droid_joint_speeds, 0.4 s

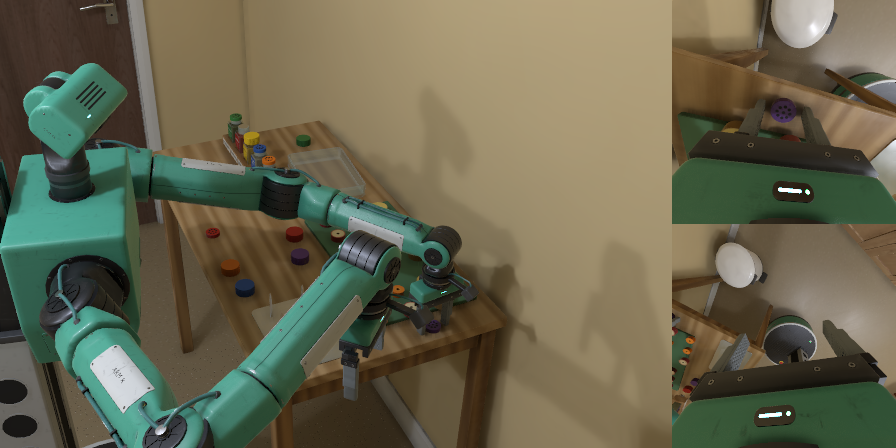R joints 115 69 -94 108 -75 106 -106, 502 -403 284, 0 0 -100, -56 -83 0, 110. L joints 79 -5 -82 37 76 -86 -31, 756 -31 14, 0 0 -100, -95 -31 0, 55. Torso joints 564. Base. Camera 263 -1279 1154, 18 81 -55, 98 -21 1

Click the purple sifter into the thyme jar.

[0.00, 0.00, 0.00, 0.00, 0.00, 0.00, 0.00, 0.00, 0.00, 0.01, 0.00, 0.01, 0.00, 0.00, 0.00, 0.79, 0.000, 0.000, 0.000, 0.000]
